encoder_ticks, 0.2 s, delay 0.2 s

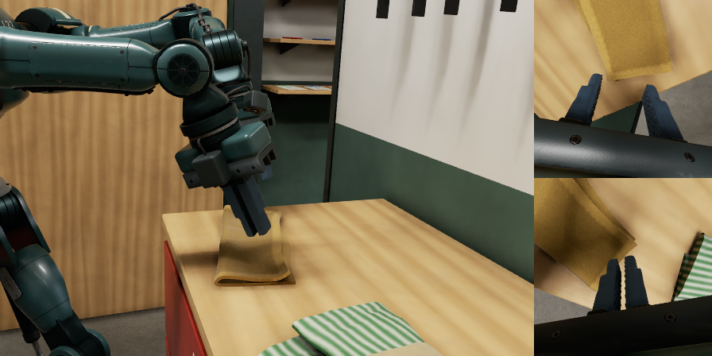R joints 93 5 -95 36 -83 64 -60, 700 -52 965, 35 24 -91, 94 -4 35, 7. L joints 103 28 -106 81 88 -75 -41, 587 150 968, 28 6 -96, -96 9 -27, 47. Torso joints 369. Camera 958 -566 1186, -42 87 -27, 90 44 4
3101,2106,965,2457,1105,2781,1367,7,3222,2365,841,2975,3048,1194,1585,47,369

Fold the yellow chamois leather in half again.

3052,2174,1019,2517,1152,2673,1614,8,3194,2356,868,2912,3101,1165,1159,50,368
